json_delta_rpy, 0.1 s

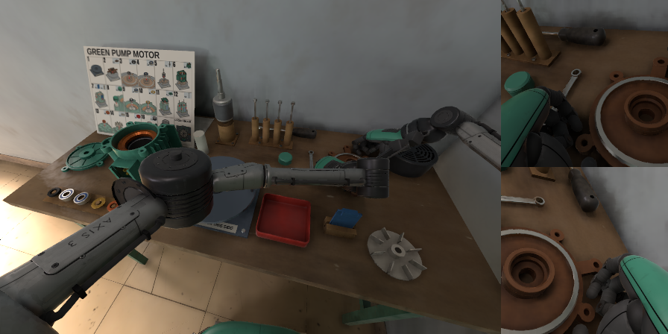R 653 -302 -2, -5 8 -100, 79 62 1, 19, tips 16 23 106, 17 70 107, 6 44 75, -10 40 66, -21 39 60. L 562 -186 -4, 23 -30 -92, -80 -61 0, 19, tips 17 -23 106, 17 -71 107, 6 -44 74, -10 -40 66, -21 -39 60. Base. Camera 192 10 433, 67 9 -73, 11 -99 -3

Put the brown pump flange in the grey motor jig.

{"right": {"position": {"x": 0.0, "y": 0.1, "z": -0.6}, "grip": 0.20}, "left": {"thumb": {"thumb_x": -0.4, "thumb_y": 0.4, "thumb_z": 1.4}}}
